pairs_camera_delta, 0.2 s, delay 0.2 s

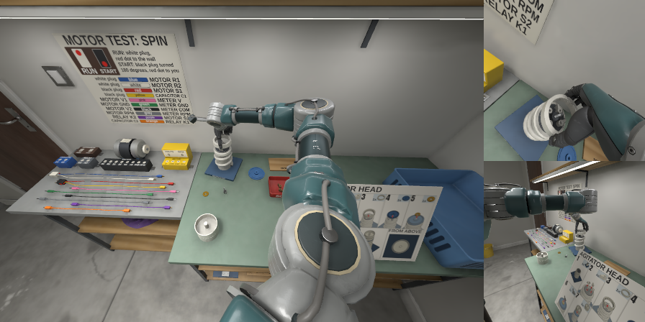R -99 -104 795, 1 70 71, 3 -71 70, 86, tips 15 -1 125, 21 99 125, 4 99 125, -13 95 122, -28 95 107. Base. Head -55 45. Camera 695, 0 -70 -71

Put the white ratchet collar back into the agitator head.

position x=-1 y=+4 z=+3 rotation rx=+0.2 ry=-0.3 rz=+0.3 grip=-15 thumb thumb_x=+1 thumb_y=+22 thumb_z=+1 index index_x=-1 index_y=-15 index_z=+2 middle middle_x=+0 middle_y=-6 middle_z=+0 ring ring_x=+0 ring_y=+0 ring_z=+0 little little_x=+0 little_y=+0 little_z=+0 | base forward=+0 left=+0 turn_left=+0.0
